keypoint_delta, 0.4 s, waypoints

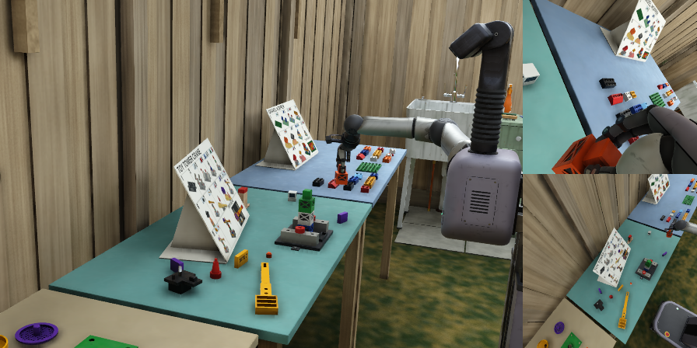R 305 503 2093, 0 100 0, -4 0 100, 18, tips 13 22 105, 20 53 105, 6 53 106, -8 34 48. Base. Camera 651, 1 25 97, 100 -4 0

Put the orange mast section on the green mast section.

R474381443506500515497500484t502523493i498489496m499488495r500501499 B500500500
